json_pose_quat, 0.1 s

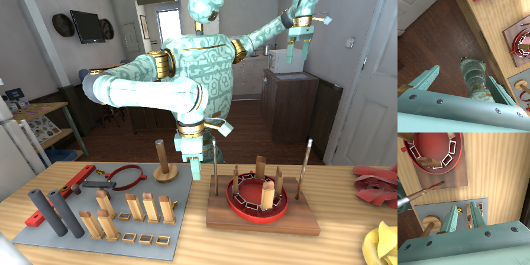R 489 -369 222, 1 0 -100, 79 -61 1, 30. L 398 256 427, 0 0 -100, 0 -100 0, 110. Base. Camera 819 -569 543, -74 49 -47, 59 80 -9
{"right": {"position": [0.489, -0.369, 0.222], "rotation": [0.002, 0.898, 0.441, 0.002], "gripper": 0.030}, "left": {"position": [0.398, 0.256, 0.427], "rotation": [0.001, 1.000, 0.000, 0.001], "gripper": 0.110}, "base": [0.000, 0.000, 0.000]}

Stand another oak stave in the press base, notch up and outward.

{"right": {"position": [0.452, -0.417, 0.191], "rotation": [-0.001, 0.911, 0.413, -0.002]}, "left": {"rotation": [0.000, 1.000, 0.000, 0.001]}}
